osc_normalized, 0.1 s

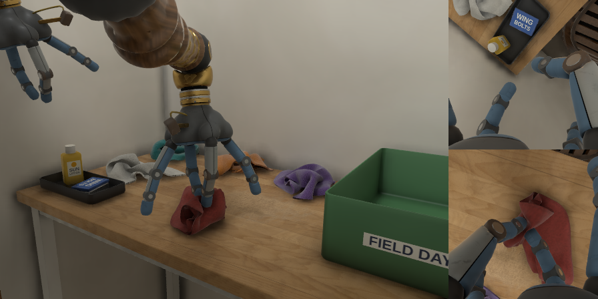R 392 -88 66, -11 -17 -98, 53 82 -21, 1, tips 0 -6 180, 116 0 177, 0 14 176, -115 0 177. L 320 301 257, 26 0 -97, -17 -98 -4, 41, tips 0 30 179, 146 0 158, 0 -30 179, -144 0 160. Base. Camera -181 -481 339, 83 50 -25, 52 -86 0

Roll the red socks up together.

[0.014, 0.015, 0.010, -0.032, 0.024, -0.026, 1.00, 0.000, 0.000, 0.000, 0.000, 0.000, 0.000, 0.000, 0.000, 0.000, 0.000, 0.000, 0.000, 0.000, 0.000, 0.000, 0.000, 0.000, 0.000, 0.59, 0.000, 0.000, 0.000, 0.000, 0.000, 0.000, 0.000, 0.000, 0.000, 0.000, 0.000, 0.000, 0.000, 0.000, 0.000]
